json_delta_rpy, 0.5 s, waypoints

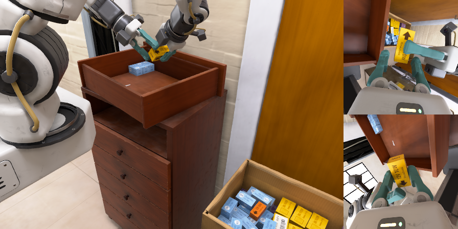R 478 -79 1145, 18 69 -70, -19 -68 -71, 30. L 454 -53 1147, 30 -71 -64, -14 -70 70, 48. Camera -67 -557 1350, 67 54 -51, 63 -78 0

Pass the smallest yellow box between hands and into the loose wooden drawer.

{"right": {"position": {"x": -1.2, "y": 0.4, "z": 0.2}, "grip": 0.35}, "left": {"position": {"x": 0.7, "y": -3.3, "z": -3.5}, "rotation": {"roll": 0.3, "pitch": -0.1, "yaw": 0.2}, "grip": 0.65}}
